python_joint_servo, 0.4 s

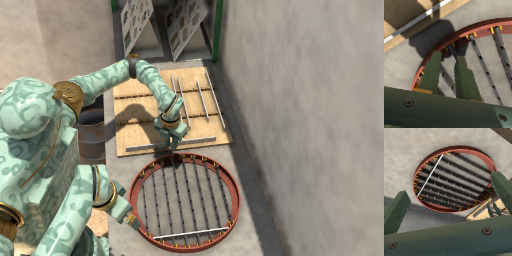R joints 131 47 -84 120 156 -106 49, 370 -129 311, 9 26 -96, -89 45 3, 110. L joints 78 65 -66 123 127 -122 -15, 413 297 90, 1 0 -100, 93 -37 1, 20. Torso joints 301. Base. Camera 612 -595 1176, -9 67 -74, 98 17 3
right.servo_j([2.287, 0.817, -1.462, 2.091, 2.724, -1.851, 0.852])
right.gripper.move(0.110)
left.servo_j([1.360, 1.142, -1.148, 2.140, 2.217, -2.127, -0.263])
left.gripper.move(0.020)
torso.move(0.301)
base.move(0.000, 0.000, 0.000)

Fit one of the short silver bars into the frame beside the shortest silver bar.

left.servo_j([1.270, 1.473, -1.097, 2.165, 2.194, -1.977, -0.356])
